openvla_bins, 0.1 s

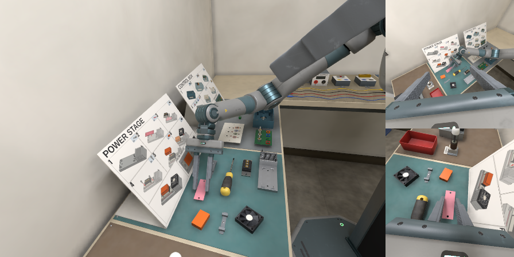R 30 204 691, -9 99 -9, -95 -6 29, 33. L 149 -100 242, -37 29 88, 72 -50 47, 128. Camera 556, -10 -85 -51

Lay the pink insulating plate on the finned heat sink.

136 119 124 128 128 128 54 128 128 128 128 128 128 255
